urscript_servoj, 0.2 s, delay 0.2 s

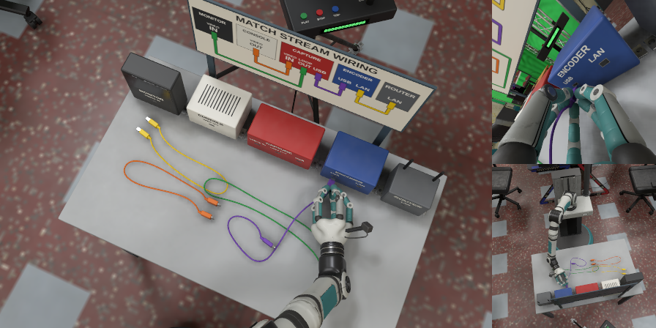R joints 26 60 90 124 61 42, 793 -155 52, 91 36 -19, -27 20 -94, 14, tips 0 -15 147, 14 -5 146, 9 12 146, -9 13 147, -14 -6 147. Torso joints 664. Base. Camera 387 -98 1403, 27 13 -95, 43 -90 0
servoj([0.4553, 1.0505, 1.5743, 2.1556, 1.0613, 0.7256])
rq_move(232)
set_thumb([0.000, -0.015, 0.147])
set_index([0.014, -0.005, 0.146])
set_middle([0.009, 0.012, 0.146])
set_ring([-0.009, 0.013, 0.147])
set_little([-0.014, -0.006, 0.147])
set_torso([0.664])
set_base([0.000, 0.000, 0.0000])

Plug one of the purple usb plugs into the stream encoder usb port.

servoj([0.4753, 1.0788, 1.5247, 2.0759, 1.1060, 0.7889])
rq_move(235)
set_ring([-0.012, 0.003, 0.144])
set_little([-0.008, 0.005, 0.142])
set_base([0.000, 0.000, -0.0001])
